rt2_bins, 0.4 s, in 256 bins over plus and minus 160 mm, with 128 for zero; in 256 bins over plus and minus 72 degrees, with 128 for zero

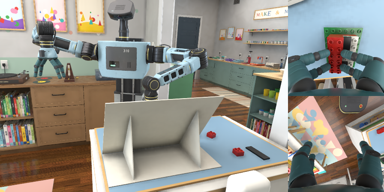R 424 -282 273, 0 0 -100, 0 100 0, 112, tips 19 -66 131, 19 66 131, -19 66 131, -19 -66 131. L 422 245 43, -1 6 -100, 23 -97 -6, 20, tips 19 17 107, 19 -20 108, -19 -20 108, -19 17 106. Base. Camera 1323 351 460, -95 -16 -27, -17 98 3

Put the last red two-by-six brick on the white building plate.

0 129 129 128 128 128 128 0 128 128 128 128 128 128 128 128 128 128 128 128 129 128 138 121 127 128 243 128 128 128 128 128 128 128 128 128 128 128 128 128 128 128
